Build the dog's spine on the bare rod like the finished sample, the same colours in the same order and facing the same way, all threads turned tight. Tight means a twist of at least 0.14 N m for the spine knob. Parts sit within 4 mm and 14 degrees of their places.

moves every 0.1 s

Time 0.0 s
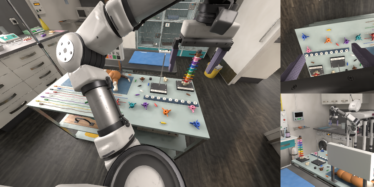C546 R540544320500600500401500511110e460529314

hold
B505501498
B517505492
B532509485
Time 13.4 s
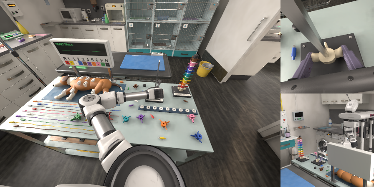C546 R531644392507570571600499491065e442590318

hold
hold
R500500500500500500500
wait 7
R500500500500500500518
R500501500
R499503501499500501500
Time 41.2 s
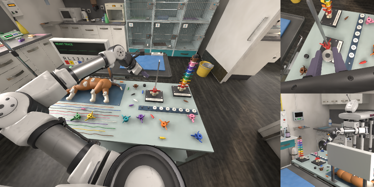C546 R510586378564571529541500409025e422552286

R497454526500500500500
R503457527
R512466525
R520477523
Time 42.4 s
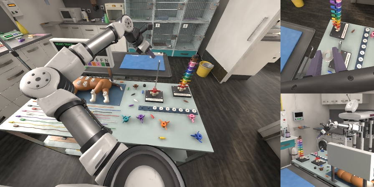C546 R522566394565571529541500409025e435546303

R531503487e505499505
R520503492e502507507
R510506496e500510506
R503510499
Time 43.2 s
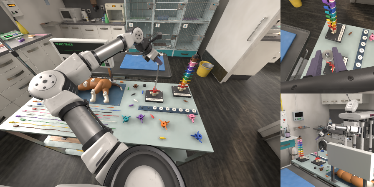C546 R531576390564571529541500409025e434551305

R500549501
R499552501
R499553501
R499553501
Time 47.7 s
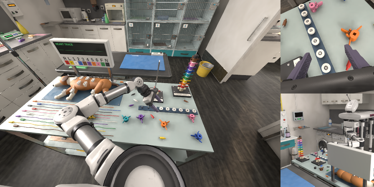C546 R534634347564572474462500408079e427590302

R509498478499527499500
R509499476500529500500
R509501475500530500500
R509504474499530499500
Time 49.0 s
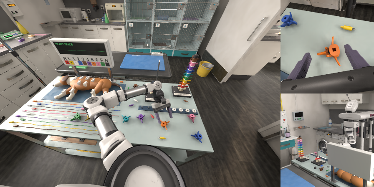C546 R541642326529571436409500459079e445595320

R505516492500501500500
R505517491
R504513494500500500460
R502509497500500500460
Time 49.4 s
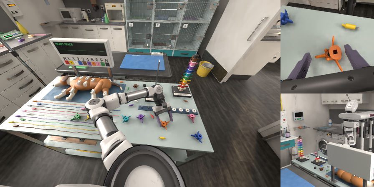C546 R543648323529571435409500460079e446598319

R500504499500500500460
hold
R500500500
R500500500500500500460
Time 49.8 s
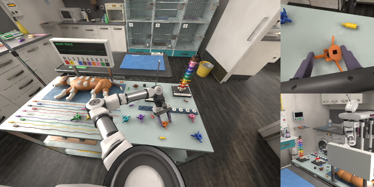C546 R543649323529571435409500460060e446599319

R500500500500500500490
R500500500500500500490
R500500500500500500490
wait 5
R500490500
R500479501
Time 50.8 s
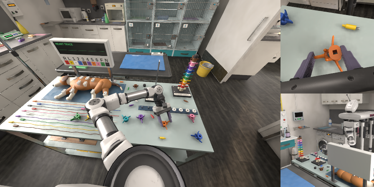C546 R543647323529571435409500460060e446598319

R499465503500498500500
R498457506500495500500
R496451512500492500500
R495450518499489500500
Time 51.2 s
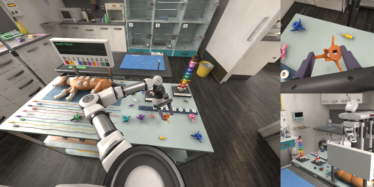C546 R542628327534571438412500452060e443590319

R494451523499485500500
R493452526500483500500e489474492
R492454528500482500500e488473491
R492456529500481500500
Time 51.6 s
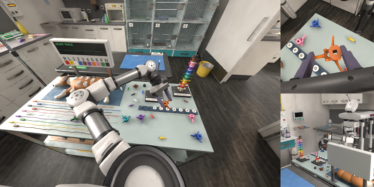C546 R539609338548571449427500432060e438579316

R493458528500481500500
R492457528500481500500
R492457529500481499500
R492457529500481499500
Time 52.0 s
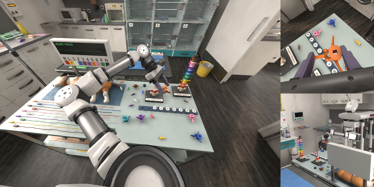C546 R536590350561571464449500414060e435570312

R493457529500481500500e498472492
R493457530500481500500e500471493
R493458533500481500500e503472495
R493461538500482500500e507475499
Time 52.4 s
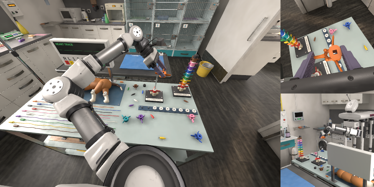C546 R533572364568571482474500403060e435558309

R496469542500486500500e513478505
R498478543500489500500e518485512
R501489537500493500500
R502497528
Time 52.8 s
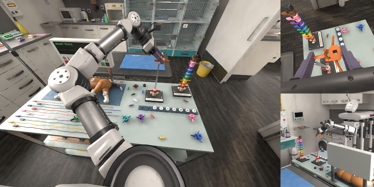C546 R532564380570571491488499401060e442551313

R501500515501499500500
R500501505
hold
hold
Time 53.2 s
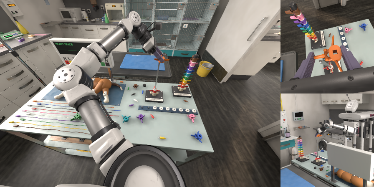C546 R532564382570571492488500401060e444552315

R500501515
R499501529
R499503528
R500503519
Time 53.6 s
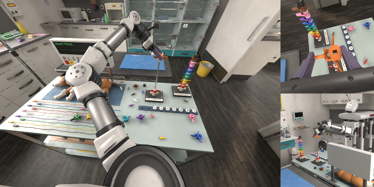C546 R532565392570571491488500401060e450552320

R500504509
R500507503
R500510500
R500512500
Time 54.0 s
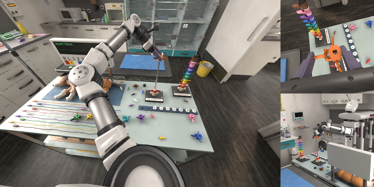C546 R532568393570571492488500401060e451554321

R500514500
R499518500
R499527500
R500536500e491516498
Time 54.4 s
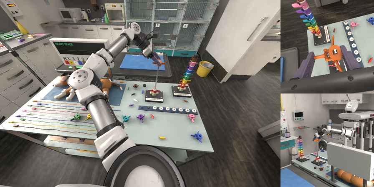C546 R532578393570571492488500401060e449558321

R500544500e491518498
R500549500
R500552500
R500552501
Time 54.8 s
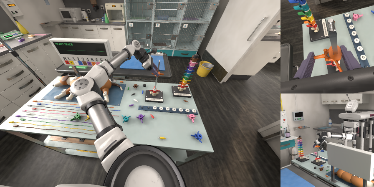C546 R532598393570571492488500401060e445568321

R500552501
R500551501
R500548501
R499543501
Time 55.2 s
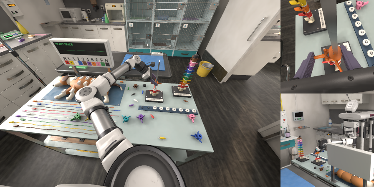C546 R532619393570571491488500401060e444579321

R499533501
R500521501
R500513501
R500508501
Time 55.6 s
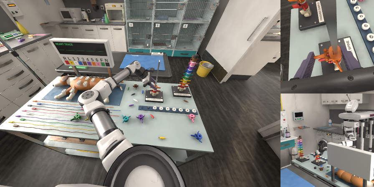C546 R532628393570571491488500401060e444585320

R500504501
hold
hold
R500500501500500500518
hold
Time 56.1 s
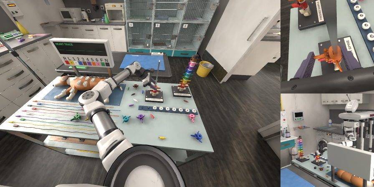C546 R532629393570571491488500401060e444586320

hold
hold
hold
hold
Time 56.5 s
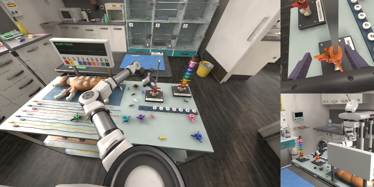C546 R532629393570571491488500401078e444586320

hold
hold
R493493500
R486486500e494490496
R481480498500498500500
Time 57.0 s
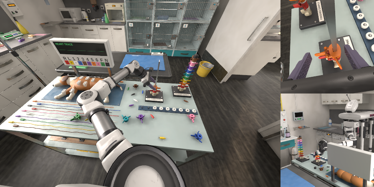C546 R529626393570571492488500401078e443584319

R481479494500497500500
R484482485500494500500
R491489475500491501460
R499497464500488502500
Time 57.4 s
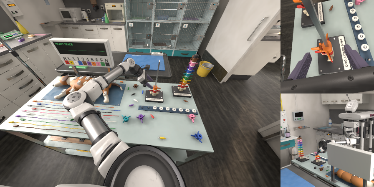C546 R523619388570571498497500400078e434579311

R506505457499486502500
R509513457499485501500
R509517462500486501500
R504521470500488501500
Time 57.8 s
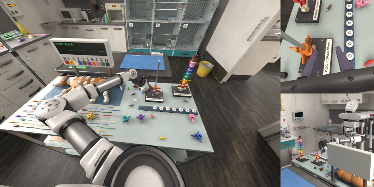C546 R526623371568573512518500402038e424573297

R498522476500489500500e490487480
R494519475500489499500
R493516472500489498500
R497518475500490498500
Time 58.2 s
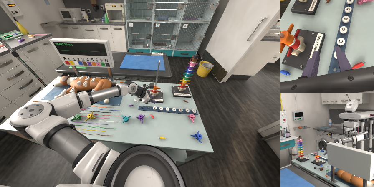C546 R524631359566572524534500406038e419567287

R502521482500492499500
R506522491
R507520497500498500500
R505513500
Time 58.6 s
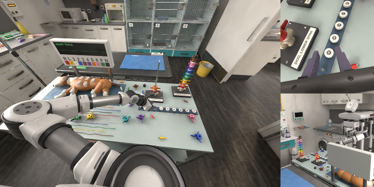C546 R526640354564571529541500409038e420564288

hold
hold
hold
hold
R502507503
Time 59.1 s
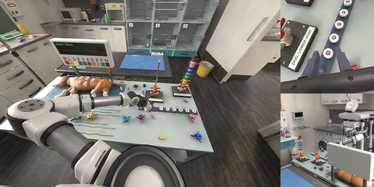C546 R527641354564571529541500409038e420563289

R505513504
R506514504
R505511503500500500462
R503507501
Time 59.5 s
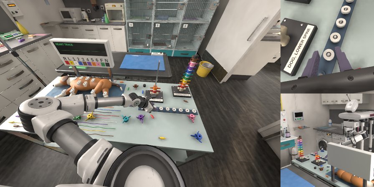C546 R529646356564571529541500409038e422566293

hold
R500501500
hold
hold
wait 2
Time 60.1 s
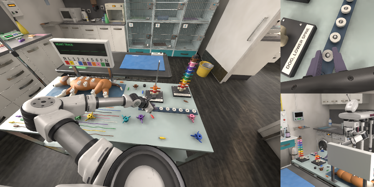C546 R529647356564571529541500409025e422566294

R500491500
R500479500
R500465502
R500456503
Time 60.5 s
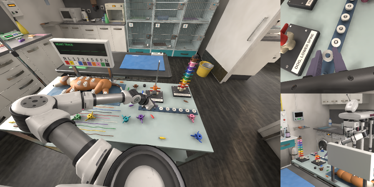C546 R529637356564571529541500409025e422562292

R499449506
R498447509
R498446512
R498447515
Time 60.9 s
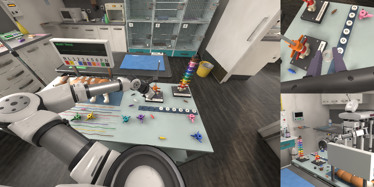C546 R528614361564571529541500409025e421556287

R498447516
R498447516
R498447517
R498448517
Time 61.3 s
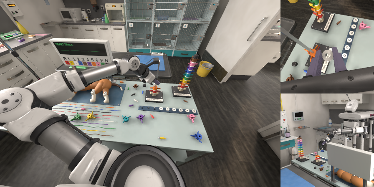C546 R527592368564571529541500409025e423551287

R498448517
R497449518
R499452521
R502458524e515494520
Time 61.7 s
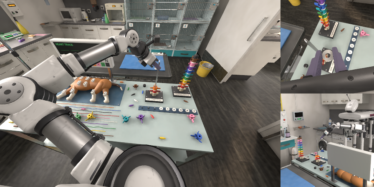C546 R526571376564571529541500409025e427546292

R507471529e517503528
R510484532
R511496529501500499500
R510503523
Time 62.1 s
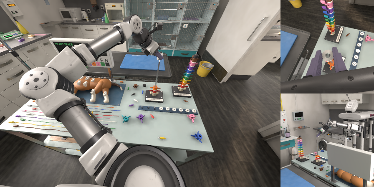C546 R530565388565571529541500409025e435546303

R506504513
hold
hold
hold
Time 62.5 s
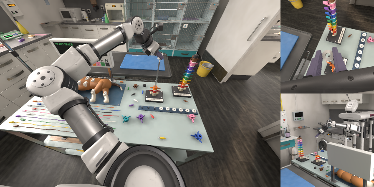C546 R531565390565570529541500409025e436547305

hold
R500502500
R499503500
R499507500
R500511500
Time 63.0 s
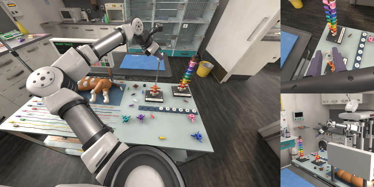C546 R531567390565570529541500409025e436548305

R500517500
R500523500
R500536500
R500547501
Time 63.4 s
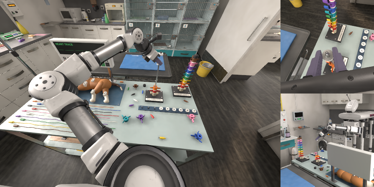C546 R531577390565570529541500409025e434552305

R500552501
R499554501
R499555501
R499554501
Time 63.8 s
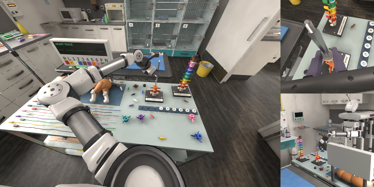C546 R531599390565570529541500409024e431562306

R499552501
R499547501
R499536501
R499525501
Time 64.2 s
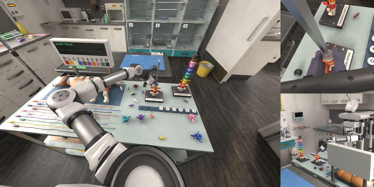C546 R531619390565570529541500409024e431571307

R499515501
R499509501
R499504501
hold
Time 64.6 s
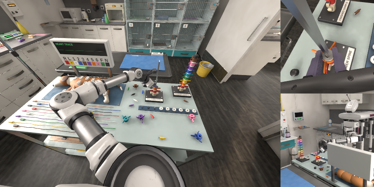C546 R531623390565570529541500409024e430574307

hold
R500500500
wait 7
R500500500500500500515
R500500501
hold
